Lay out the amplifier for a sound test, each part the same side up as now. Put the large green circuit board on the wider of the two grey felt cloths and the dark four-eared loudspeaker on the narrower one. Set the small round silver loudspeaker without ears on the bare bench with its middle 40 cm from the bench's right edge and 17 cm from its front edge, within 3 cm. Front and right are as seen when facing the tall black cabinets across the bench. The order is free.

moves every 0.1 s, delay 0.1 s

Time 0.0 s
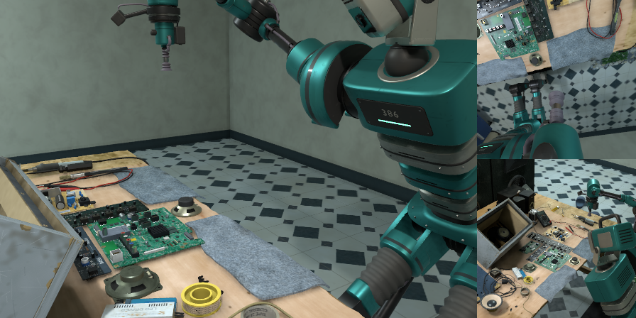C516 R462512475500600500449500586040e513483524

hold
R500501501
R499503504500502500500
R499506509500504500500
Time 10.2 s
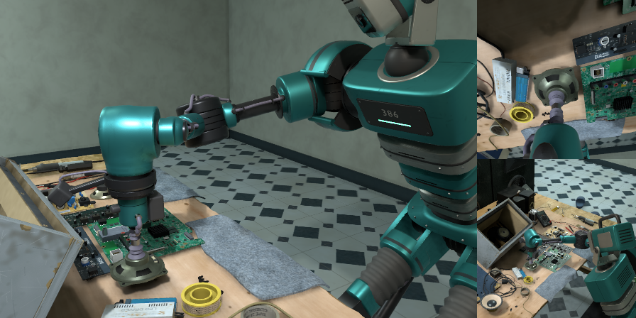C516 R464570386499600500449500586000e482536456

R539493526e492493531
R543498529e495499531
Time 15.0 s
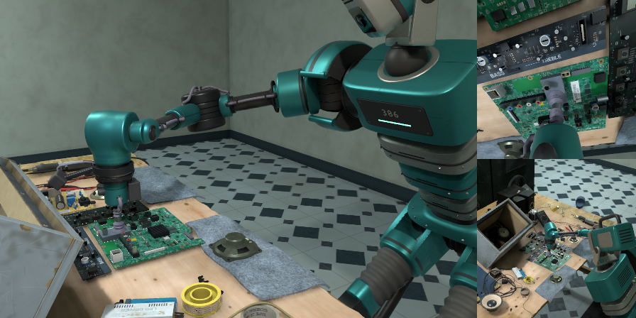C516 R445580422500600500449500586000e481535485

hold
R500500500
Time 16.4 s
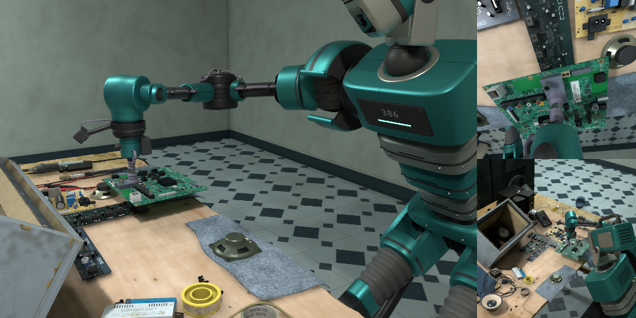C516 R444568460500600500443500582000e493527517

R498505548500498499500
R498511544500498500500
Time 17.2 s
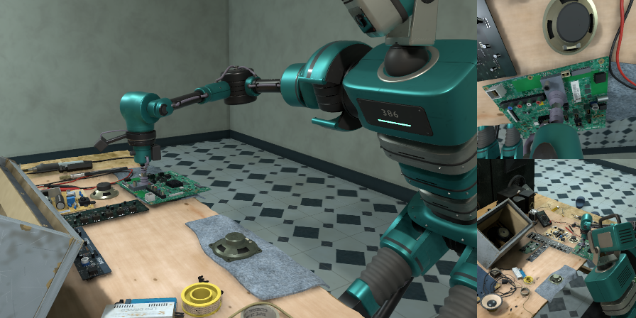C516 R444580483500600500440500580000e502526527

hold
R500501500500500499530
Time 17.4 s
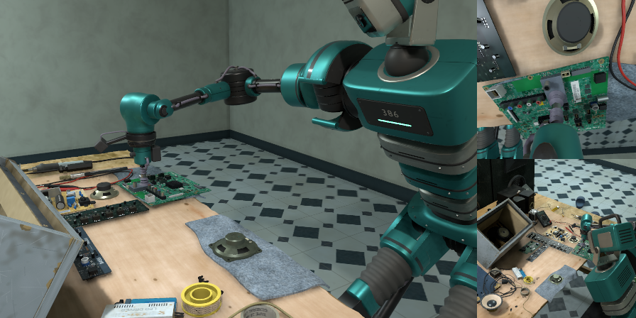C516 R444579483500600500440500580000e502526527

hold
hold
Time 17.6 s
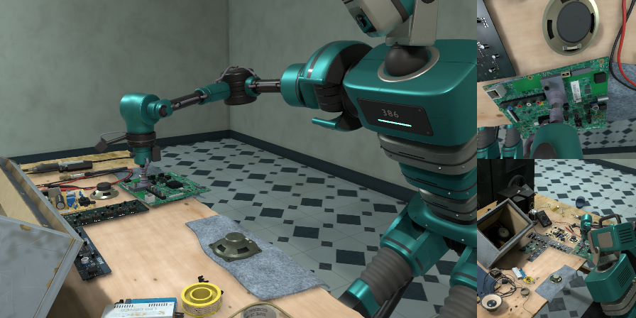C516 R444580483500600500440500580000e502526527

hold
hold
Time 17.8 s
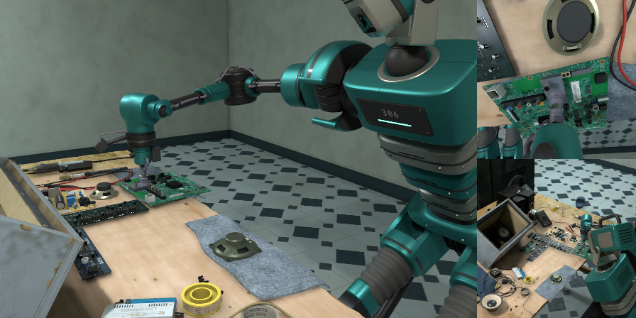C516 R444580483500600500440500580040e502526527

hold
R500499500
R500492499
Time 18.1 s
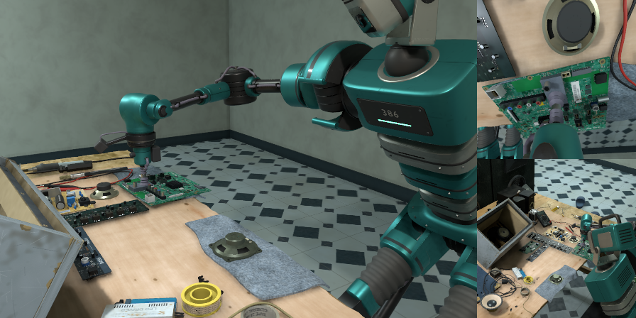C516 R444580483500600500440500580040e502526527

R500484500
R502474501
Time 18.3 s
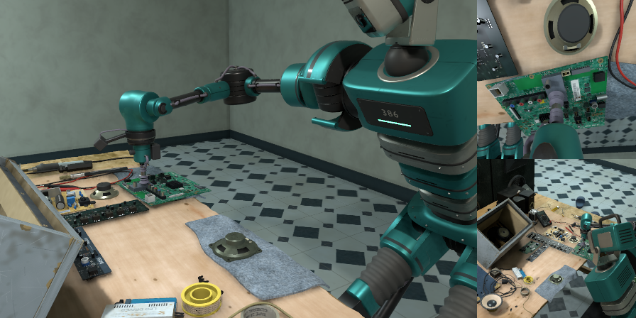C516 R444576483500600500440500580040e502526527

R504465502
R507459505
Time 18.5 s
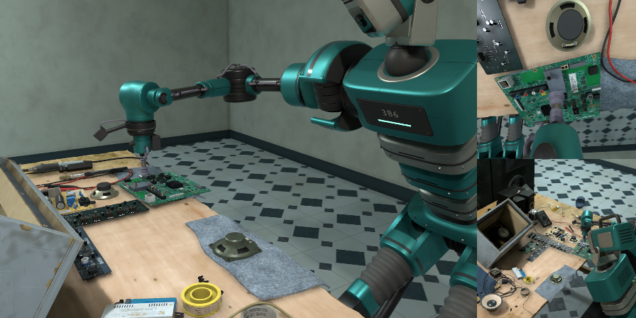C516 R445568484500600500440500580040e503524528

R510458507
R511464507
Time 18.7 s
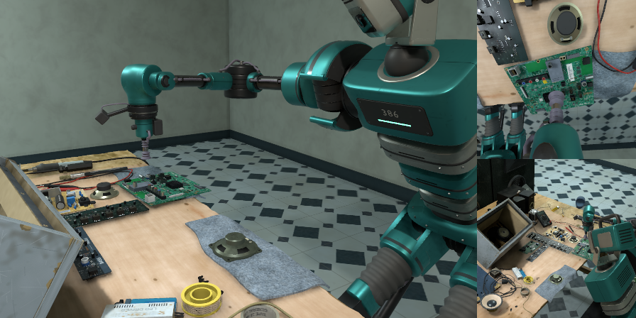C516 R447559485500600500440500580040e504522530

R510472506
R506482504
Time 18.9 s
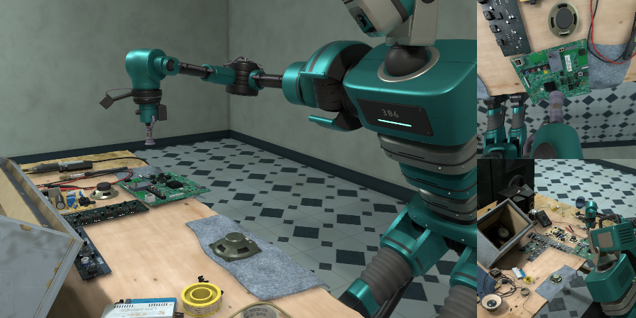C516 R449552486500600500440500580040e506521531

R504490502
R502495501
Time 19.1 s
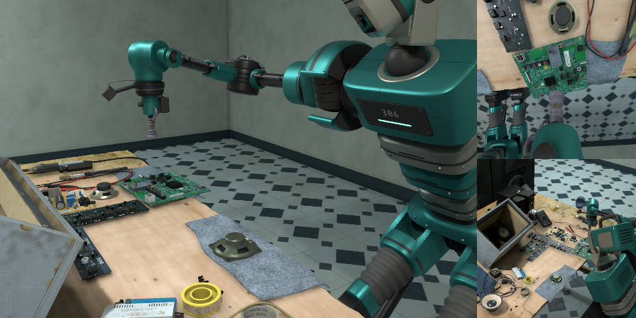C516 R450550487500600500440500580040e506520531

hold
hold
